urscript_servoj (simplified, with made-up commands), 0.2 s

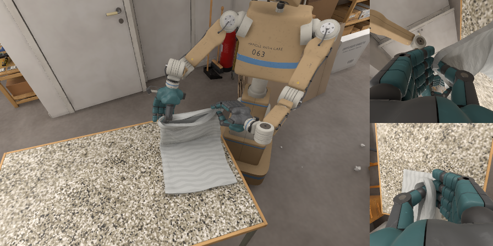R joints 32 39 101 31 -107 156, 607 -416 266, 39 -14 -91, -76 -60 -24, 0, tips 0 -12 178, 43 13 183, 14 13 183, -14 13 183, -43 13 183. L joints 49 -7 57 82 -108 -105, 467 -163 297, -56 -80 -20, 43 -7 -90, 0, tips 0 23 179, 43 -2 183, 14 -2 183, -14 -3 183, -43 -2 183. Torso joints 547. Camera 1259 -39 1049, -63 -25 -74, -35 94 -3
right: servoj([0.5595, 0.6817, 1.7675, 0.5328, -1.8739, 2.7263])
right: rq_move(255)
right: set_thumb([0.000, -0.012, 0.178])
right: set_index([0.043, 0.013, 0.183])
right: set_middle([0.014, 0.013, 0.183])
right: set_ring([-0.014, 0.013, 0.183])
right: set_little([-0.043, 0.013, 0.183])
left: servoj([0.8494, -0.1286, 0.9870, 1.4241, -1.8910, -1.8310])
left: rq_move(255)
left: set_thumb([0.000, 0.023, 0.179])
left: set_index([0.043, -0.002, 0.183])
left: set_middle([0.014, -0.002, 0.183])
left: set_ring([-0.014, -0.003, 0.183])
left: set_little([-0.043, -0.002, 0.183])
set_torso([0.547])

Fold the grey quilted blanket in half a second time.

right: servoj([0.5189, 0.6351, 1.6959, 0.5188, -1.7933, 2.7109])
right: set_thumb([0.000, -0.008, 0.177])
right: set_index([0.043, 0.011, 0.183])
right: set_middle([0.014, 0.011, 0.183])
right: set_ring([-0.014, 0.011, 0.183])
right: set_little([-0.043, 0.011, 0.183])
left: servoj([0.8108, -0.1105, 0.9250, 1.3622, -1.8412, -1.8245])
left: set_thumb([0.000, 0.015, 0.177])
left: set_index([0.043, 0.001, 0.181])
left: set_middle([0.014, 0.001, 0.181])
left: set_ring([-0.014, 0.001, 0.182])
left: set_little([-0.043, 0.001, 0.181])
